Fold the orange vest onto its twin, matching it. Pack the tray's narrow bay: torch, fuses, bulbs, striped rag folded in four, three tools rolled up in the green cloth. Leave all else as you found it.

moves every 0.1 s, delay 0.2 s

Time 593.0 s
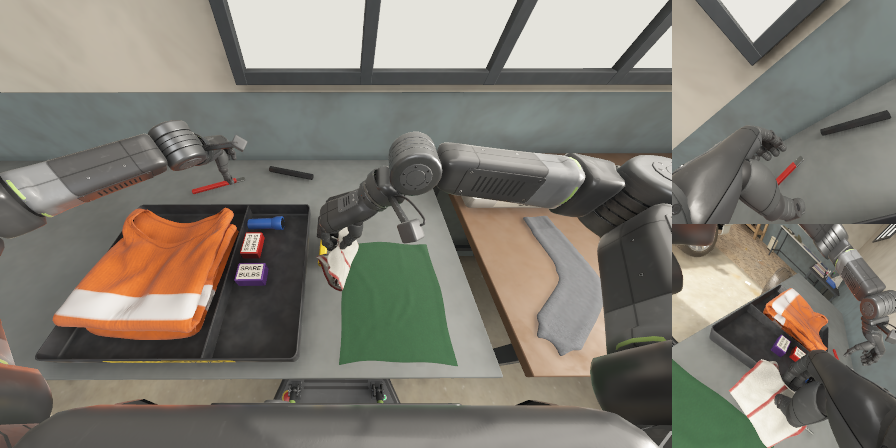C553 R503601309500600500400500497001t516541622i521558625m504556625r488552622l473553609e604556299 L427604376497598521516521404071t515496624i521410625m504410625r487410622l472408608e381554282 E500550

R490500470
R489500470500501501500
R486501471500501501500
R484503474500501500500
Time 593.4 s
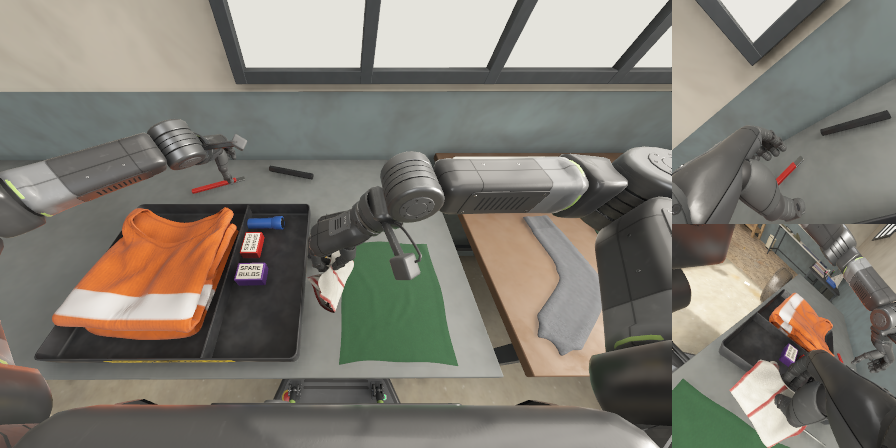C553 R499601296500600500400500500001t516541622i521558625m504556625r488552622l473553609e600554301 L427604376497598521516521404071t515496624i521410625m504410625r487410622l472408608e381554282 E500550

R480504477
R477506481
R477506485
R481506490
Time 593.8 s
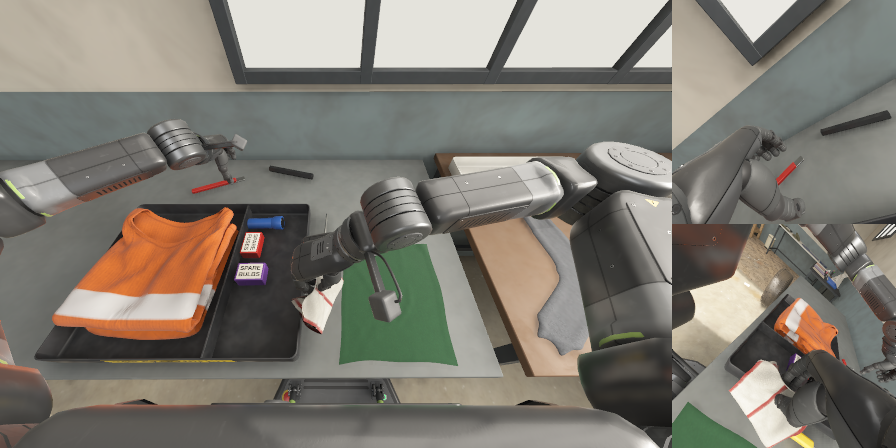C553 R492602288501600500400501501001t515541622i521558625m504556625r488552622l473553609e594554305 L426604376497598521516521404071t515496624i521410625m504410625r487410622l472408608e381554282 E500550

R486504493
R491503495
R495501497
hold
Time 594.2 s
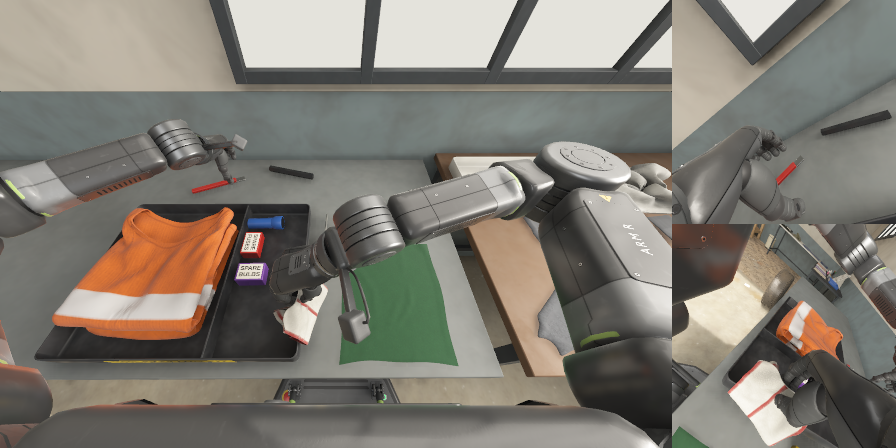C553 R485605284501600500400501500001t515541622i521558625m504556625r488552622l473553609e584557309 L427604376497598521516521404071t515496624i521410625m504410625r487410622l472408608e381554282 E500550

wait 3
R500500499
R498502500
R495504500
R493506500500499501500
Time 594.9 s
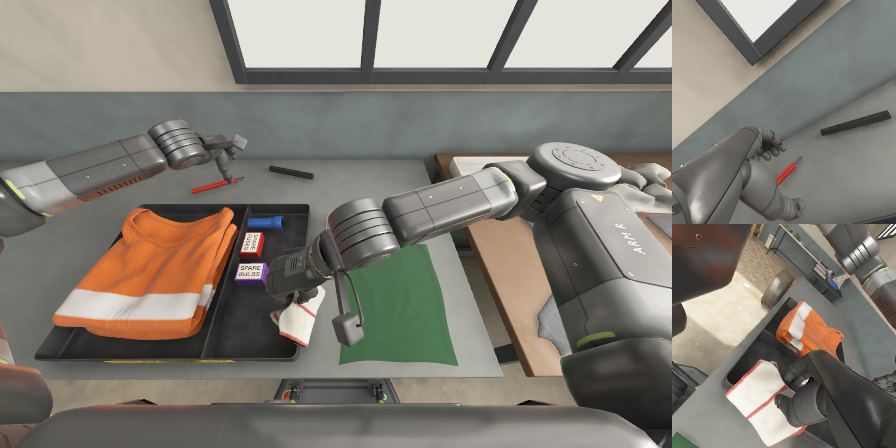C553 R483605284500600500400500500001t515541622i521558625m504556625r488552622l473553609e582557310 L427604376497598521516521404071t515496624i521410625m504410625r487410622l472408608e381554282 E500550

R491508500
R490509501
R488509500500499500500
R487509500e485503503
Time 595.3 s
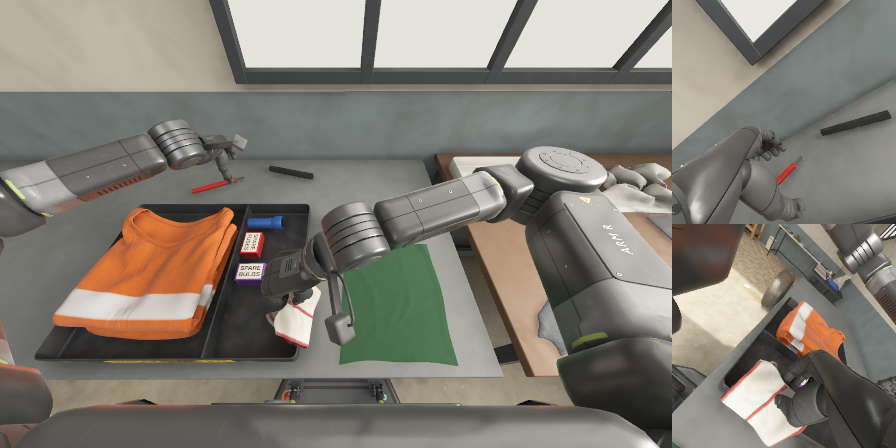C553 R480608284500600500400500500001t515541622i521558625m504556625r488552622l473553609e578560310 L427604376497598521516521404071t515496624i521410625m504410625r487410622l472408608e381554282 E500550

R487508500
R487507499
R487507499500499500500
R486507499
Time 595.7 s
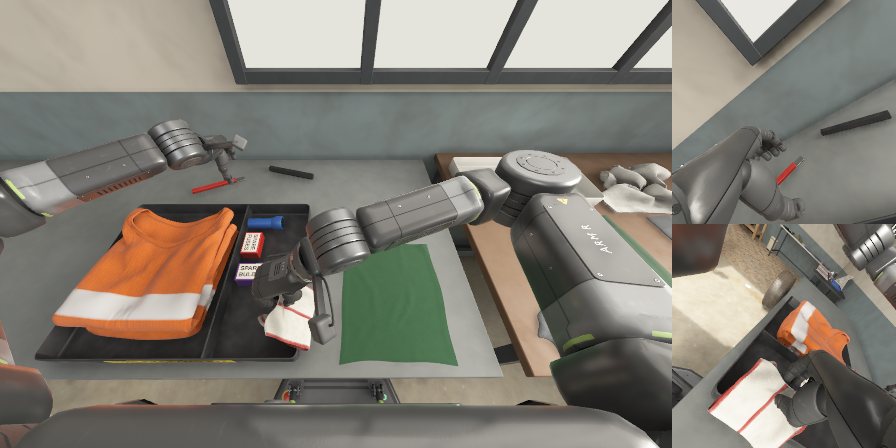C553 R475612285500600500400500499001t516541622i521558625m504556625r488552622l473553609e574562311 L427604376497598521516521404071t515496624i521410625m504410625r487410622l472408608e381554282 E500550

R486507499
R486507499
R487507499501499501500
R487507499
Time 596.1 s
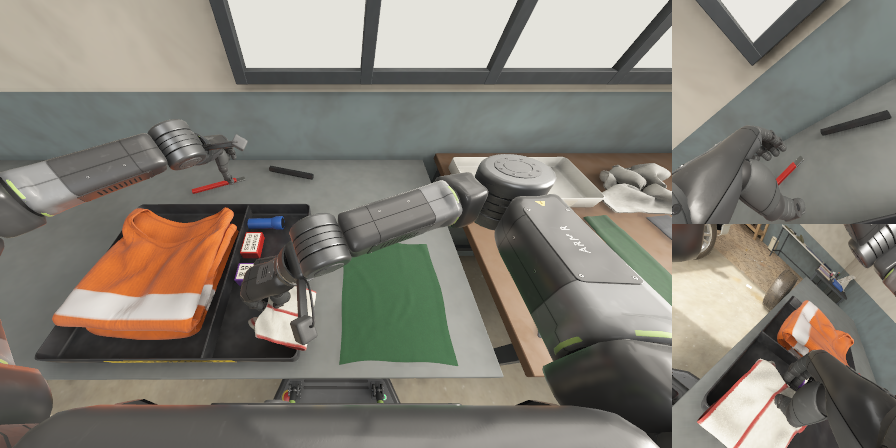C553 R469615284500600500400500498001t516541622i521558625m504556625r488552622l473553609e568564312 L427604376497598521516521404071t515496624i521410625m504410625r487410622l472408608e381554282 E500550

R487508499
R487508499
R487508499
R487508499
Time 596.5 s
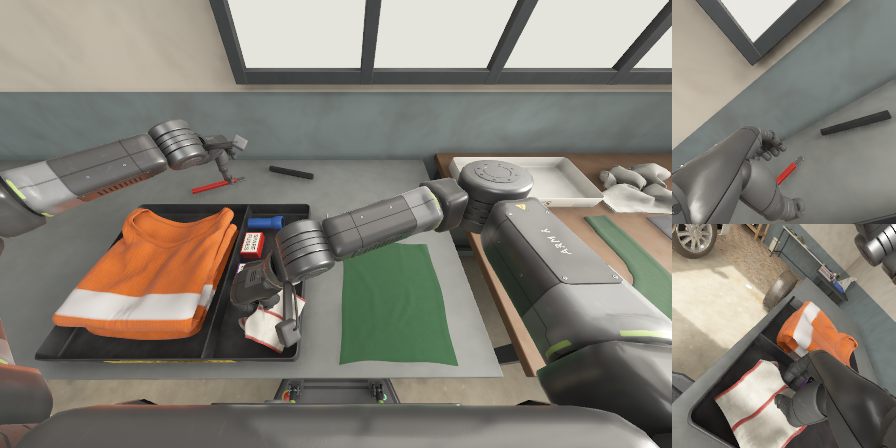C553 R463619284500600500400500497001t516541622i521558625m504556625r488552622l473553609e561567312 L427604376497598521516521404071t515496624i521410625m504410625r487410622l472408608e381554282 E500550

R488508499
R488509500
R488509499
R488509499
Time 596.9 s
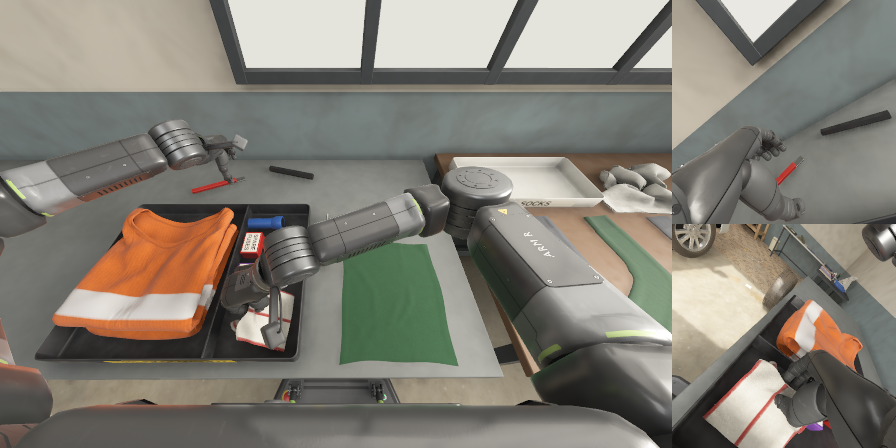C553 R458623284500600500400500497001t516541622i521558625m504556625r488552622l473553609e556570311 L427604376497598521516521404071t515496624i521410625m504410625r487410622l472408608e381554282 E500550

R488509499
R488509499e488511496
R490508499e490515494
R492507499e492517494
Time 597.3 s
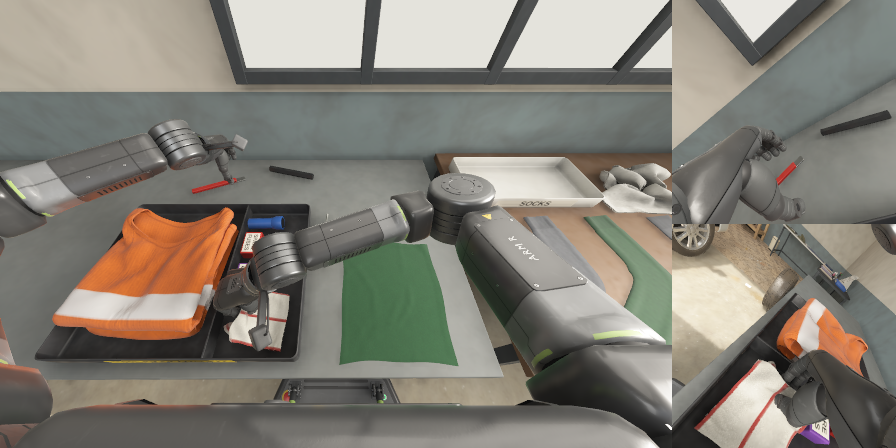C553 R452627285500600500400500497001t516541622i521558625m504556625r488552622l473553609e551573310 L427604376497598521516521404071t515496624i521410625m504410625r487410622l472408608e381554282 E500550

R494505499e494515494
R496504500e496513495
Re498507497
hold
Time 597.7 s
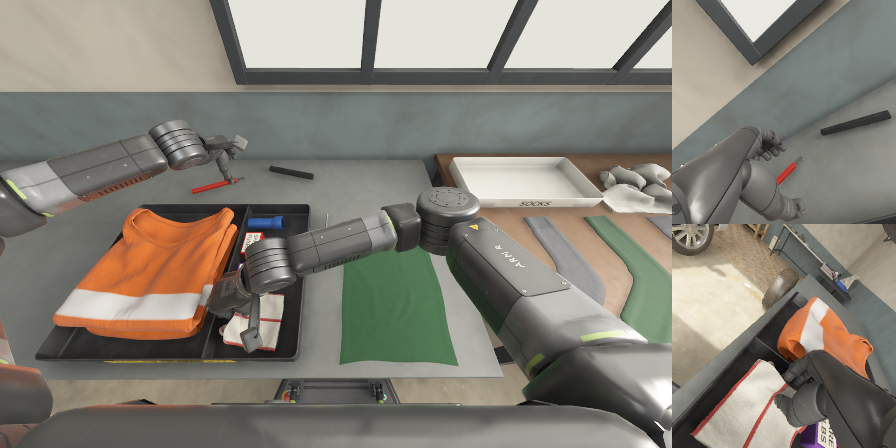C553 R449630285500600500400500497001t516541622i521558625m504556625r488552622l473553609e549578309 L427604376497598521516521404071t515496624i521410625m504410625r487410622l472408608e382554282 E500550

R501499499
hold
hold
R501502499e500506498
R502505499e500511496
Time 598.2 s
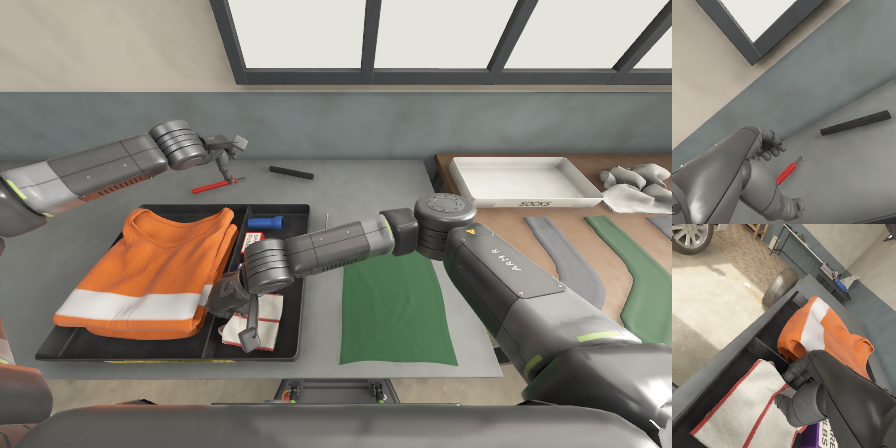C553 R449630285499600500400499497001t516541622i521558625m504556625r488552622l473553609e549580308 L427604376497598521516521404071t515496624i521410625m504410625r487410622l472408608e381554282 E500550

R502507499499501499500e501514494
R503507499e501514494
R502507499e501514493
R502506499e501513494
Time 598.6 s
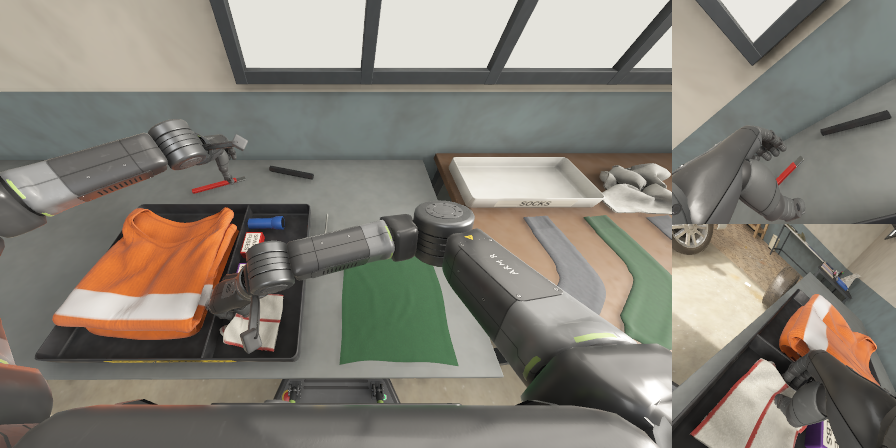C553 R449633284500600499400500497001t516541622i521558625m504556625r488552622l473553609e549585306 L427604376497598521516521404071t515496624i521410625m504410625r487410622l472408608e381554282 E500550

R502504499e500508496
hold
hold
hold
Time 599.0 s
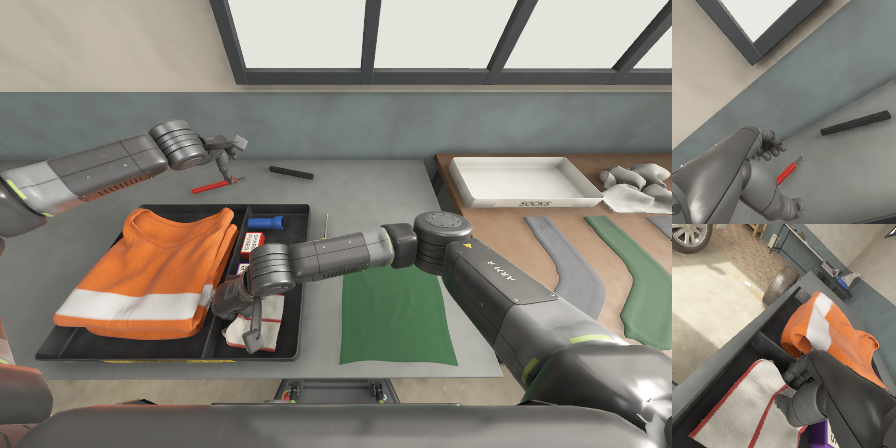C553 R449634285500600500400500498001t515542622i521558625m504556625r488552622l473553609e550588304 L427604376497598521516521404071t515496624i521410625m504410625r487410622l472408608e381554282 E500550

hold
hold
Rt506538477
Rt504529484i499481491m501491495r500502500l499503500
Rt501508496i500494497m501500498r499509500l499508500
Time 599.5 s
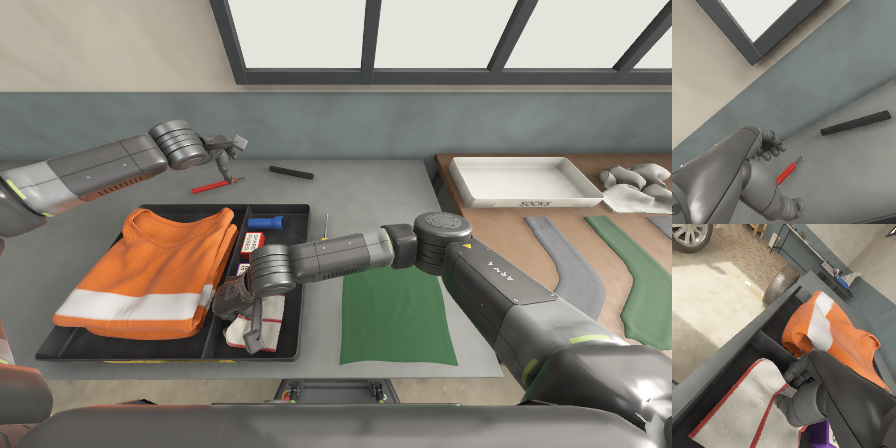C553 R450635285500600500400500497001t515542622i521559625m504557625r488552622l473553609e550588304 L427604376497598521516521404071t515496624i521410625m504410625r487410622l472408608e381554282 E500550

Rt500490502i501505500m500507500r500508499l500513500
Rt500486502i501506500m500508500r500509500l500510500
Rt499484503i500507501m500507501r500507500l500507500
Rt500492501i500504500m500503500
